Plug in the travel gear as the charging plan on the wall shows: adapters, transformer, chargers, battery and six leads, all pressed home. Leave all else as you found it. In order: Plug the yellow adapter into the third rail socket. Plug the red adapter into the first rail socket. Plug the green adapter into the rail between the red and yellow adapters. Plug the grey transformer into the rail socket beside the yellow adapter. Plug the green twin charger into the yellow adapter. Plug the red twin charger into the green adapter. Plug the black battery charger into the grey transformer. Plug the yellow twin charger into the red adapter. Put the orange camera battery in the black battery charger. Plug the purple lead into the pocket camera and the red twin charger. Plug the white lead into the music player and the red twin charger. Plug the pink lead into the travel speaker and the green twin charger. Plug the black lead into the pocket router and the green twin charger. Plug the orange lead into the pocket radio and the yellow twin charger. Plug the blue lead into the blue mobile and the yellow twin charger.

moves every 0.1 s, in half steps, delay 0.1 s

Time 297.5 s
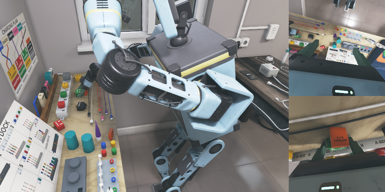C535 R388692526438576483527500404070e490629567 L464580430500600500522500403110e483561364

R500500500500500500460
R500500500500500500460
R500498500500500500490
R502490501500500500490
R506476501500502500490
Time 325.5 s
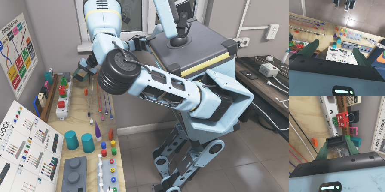C535 R391658526430571489429430503053e494618574 L464581430500600500522500403110e483561364

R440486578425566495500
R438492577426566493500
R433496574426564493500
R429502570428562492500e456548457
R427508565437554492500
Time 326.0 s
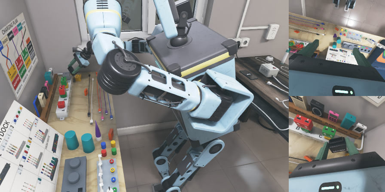C535 R374656547427566484452467582043e489626568 L464581430500600500522500403110e483561364

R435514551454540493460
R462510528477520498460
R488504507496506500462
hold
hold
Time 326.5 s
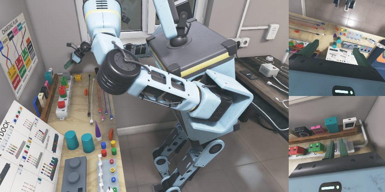C535 R363658556426565483473495596002e481629561 L464581430500600500522500403110e483561364

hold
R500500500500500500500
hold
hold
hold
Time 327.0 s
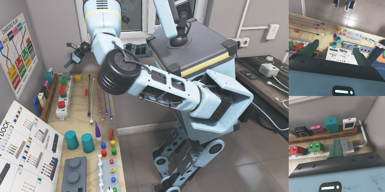C535 R363657556425564483473494596000e481629561 L464581430500600500522500403110e483561364

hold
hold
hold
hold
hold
